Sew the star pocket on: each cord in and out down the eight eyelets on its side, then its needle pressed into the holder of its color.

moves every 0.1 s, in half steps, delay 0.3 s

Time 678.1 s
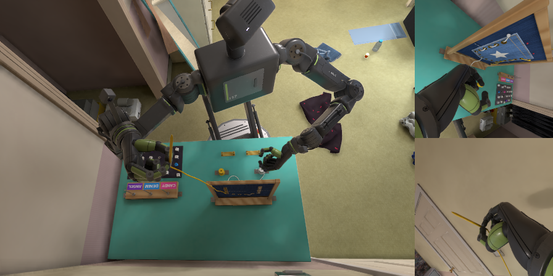C565 R466611290597503474477463410000t520538606i520552608m506545563r490543556l478542551e397690335 L518745335404513523510435576005t517468606i518438608m507457574r490460566l479461559e619733399

R495414489484528498500
R496434492486522500500
R497456498490514500500
R497476500496508499500
hold
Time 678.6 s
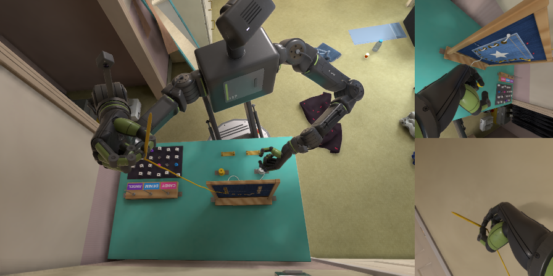C565 R463584285586497449455449427000t520538606i520552608m506545563r490543556l478542551e410672328 L518745335404513523510435576005t517468606i518438608m507457574r490460566l479461559e619733399

Rt497508495i502490492
hold
hold
hold
R506518502499496504500 L494500501488506499500
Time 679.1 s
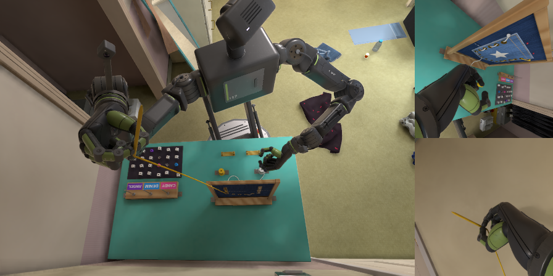C565 R462578284582495443450446433000t520538606i519552608m506545563r490543556l478542551e413668328 L518745335404513523510435576005t517468606i518438608m507457574r490460566l479461559e619733399

R511540498500494510500 L488502499478510497500
R515564493503490517500 L483504496472512495500
R517580493503488520500e462548512 L482506494467514494500
R519592491502486521500 L482506494465514494500
R520598492501484523500 L481504496465514494500
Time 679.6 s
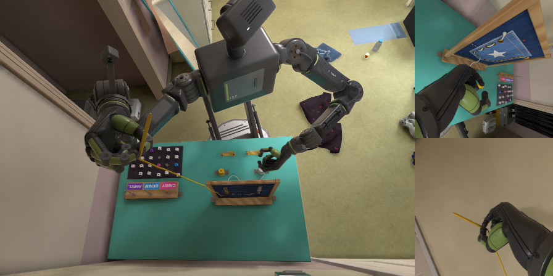C565 R463583284583498445453444432000t519537606i519552608m506545563r490543556l478542551e411671328 L517745335405516526512442580005t517468606i518438608m507457574r490460566l479461559e618734398

R522600493499482522500 L481506496465514494500
R522600493498482520500 L482504494465512494500
R520600492497482522500 L483504496466512493500
R520600492495482521500e464540536 L483504496466514493500
R519602494494482518500 L482504494465514494500
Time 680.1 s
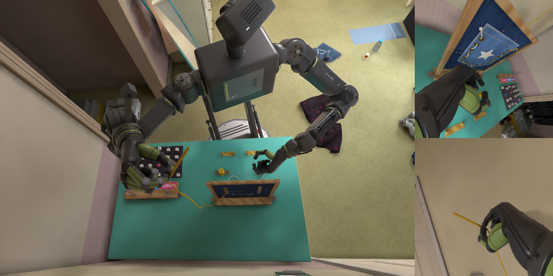C565 R468609281589516456474438426000t519537606i519552608m506545563r490543556l478542551e400686332 L512748333410530531521469593005t517468606i518438608m507457574r490460566l479461559e614737395

R519602494494480518500 L482506494465512494500
R519602494493480517500 L482506494465512494500
R521602495490480517500 L482506494465512494500
R518604496490480517500 L482506494467512494500
R518604496490478515500 L482506494466512493500
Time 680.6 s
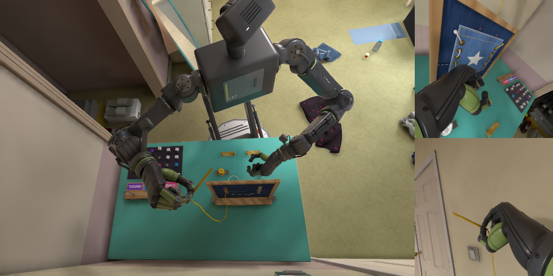C565 R474639278591531471499432426000t519537606i519552608m506545563r490543556l478542551e391698342 L507750331416545529532499595005t517468606i518438608m507457574r490460566l479461559e610740392

R518604496488478513500 L482506494465512494500
R518606496487478515500 L482506494465512494500e487504488
R518606498487476515500 L483506493465512494500
R518606498487476515500 L483506493465512494500
R518606498486476512500 L480506493465512494500
